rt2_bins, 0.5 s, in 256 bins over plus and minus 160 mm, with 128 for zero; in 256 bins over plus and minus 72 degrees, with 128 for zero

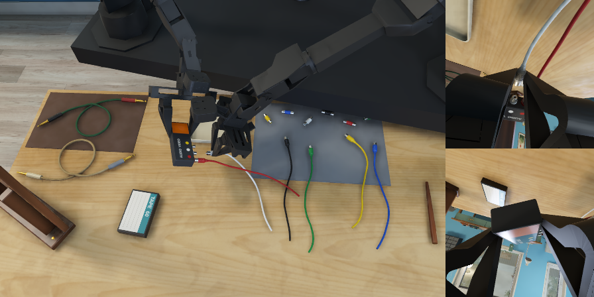R 405 -155 126, 74 8 -67, -47 77 -42, 43. L 414 -71 98, 31 -47 -83, 86 51 3, 10. Camera 835 154 824, -50 -24 -83, -31 95 -8

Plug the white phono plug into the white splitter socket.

0 128 128 128 128 128 128 103 130 124 131 126 128 126 234
